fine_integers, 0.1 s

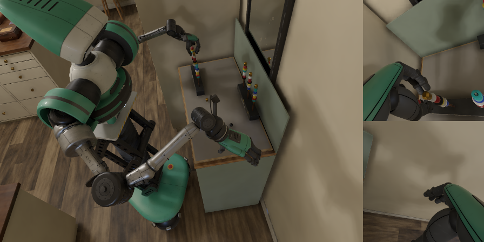R 578 -173 1159, 0 0 -100, 100 0 0, 96, tips 15 -12 123, 21 106 124, 4 106 125, -13 107 122, -28 104 102. L 268 519 1046, 0 -1 -100, -70 -72 1, 19, tips 15 -30 125, 24 -64 125, 6 -64 125, -10 -41 66, -21 -40 59. Base. Camera 580 -575 1865, -25 57 -78, 96 23 -14
57760,-17319,115853,-22210,-22215,6,9600,1495,-1202,12307,2111,10564,12424,395,10632,12533,-1255,10667,12163,-2816,10435,10223,26832,51900,104591,28981,-11768,92,1887,1498,-2981,12479,2419,-6373,12516,641,-6363,12549,-978,-4056,6606,-2119,-3978,5874,0,0,0

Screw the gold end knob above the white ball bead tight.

57807,-17295,115826,-22206,-22212,9,9600,1492,-1200,12307,2112,10562,12425,393,10631,12533,-1256,10666,12164,-2816,10434,10224,26979,51933,104560,30946,-4818,7,1917,1510,-2960,12483,2417,-6375,12514,643,-6364,12550,-979,-4056,6614,-2119,-3878,5974,5,-3,-1
